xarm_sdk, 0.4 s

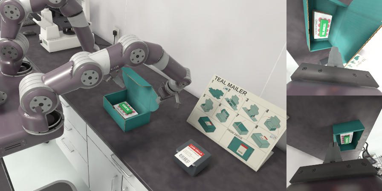R 591 -168 188, 1 50 -87, -100 1 -1, 2. L 483 8 208, 57 -24 -78, 82 11 57, 0. Base. Camera -46 -825 838, 52 64 -57, 82 -57 10
right.set_servo_cartesian([591.5, -167.7, 188.2, -179.6, 29.9, -90.5])
right.set_gripper_position(16)
left.set_servo_cartesian([482.6, 7.9, 208.2, 144.1, 15.0, 86.9])
left.set_gripper_position(0)
base.move(0.0, 0.0, 0.0)

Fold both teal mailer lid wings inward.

right.set_servo_cartesian([592.0, -167.1, 187.9, -179.7, 30.1, -90.5])
right.set_gripper_position(0)
left.set_servo_cartesian([461.4, 102.4, 213.8, 132.3, 14.9, 88.0])
left.set_gripper_position(228)
